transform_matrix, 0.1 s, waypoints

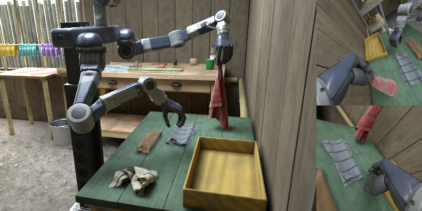R 437 -163 118, 2 5 -100, 86 50 4, 28, tips 15 25 124, 21 68 125, 4 68 125, -13 69 121, -28 70 109. L 618 101 365, -8 -1 -100, -23 97 1, 0, tips 16 -38 125, 21 -51 126, 4 -49 126, -12 -47 121, -28 -49 109. Base. Camera 684 -1299 580, -26 92 -30, 96 26 -2
right matrix: -0.503 0.864 0.016 0.437 0.863 0.502 0.051 -0.163 0.036 0.040 -0.999 0.118; gripper: 0.028; thumb: 0.015 0.025 0.124; index: 0.021 0.068 0.125; middle: 0.004 0.068 0.125; ring: -0.013 0.069 0.121; little: -0.028 0.070 0.109
left matrix: -0.969 -0.234 -0.077 0.618 -0.234 0.972 -0.008 0.101 0.077 0.011 -0.997 0.365; gripper: 0.000; thumb: 0.016 -0.038 0.125; index: 0.021 -0.051 0.126; middle: 0.004 -0.049 0.126; ring: -0.012 -0.047 0.121; little: -0.028 -0.049 0.109
base: 0.000 0.000 0.000

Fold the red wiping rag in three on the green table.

right matrix: -0.507 0.862 0.016 0.462 0.861 0.506 0.047 -0.141 0.033 0.038 -0.999 0.133; little: -0.028 0.071 0.109
left matrix: -0.990 -0.129 -0.050 0.618 -0.132 0.990 0.056 0.102 0.042 0.062 -0.997 0.367; thumb: 0.018 -0.066 0.112; index: 0.019 -0.034 0.119; middle: 0.005 -0.041 0.122; little: -0.028 -0.050 0.109
